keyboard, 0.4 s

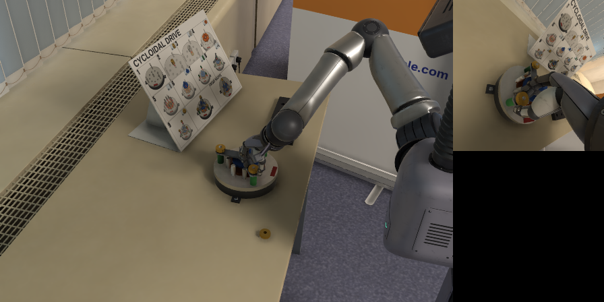R 68 809 981, 1 100 0, -59 1 80, 34, tips 13 16 105, 19 63 105, 6 62 106, -8 34 55. Base. Camera 903, 0 61 79, 100 0 0

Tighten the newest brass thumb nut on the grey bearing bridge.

> d1 q42 x14 thumb 0 7 0 index 0 -7 0 middle 0 -6 0
